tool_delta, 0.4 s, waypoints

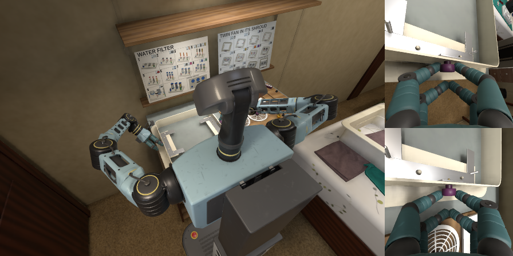R 150 783 805, -55 77 33, -33 -56 76, 19, tips 18 -17 130, 19 18 131, -19 7 127, -19 -7 127. L -234 786 630, 67 71 -22, 33 -55 -76, 19, tips 19 15 130, 19 -20 130, -19 -6 127, -19 6 127. Base. Camera 828, -4 72 70, 100 6 0

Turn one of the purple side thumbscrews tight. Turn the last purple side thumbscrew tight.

R502501497575500530485t500514495i500479491m500490495r500510495 L505501499569499542486t500492497i500517495m500504498r500496498 B500500500
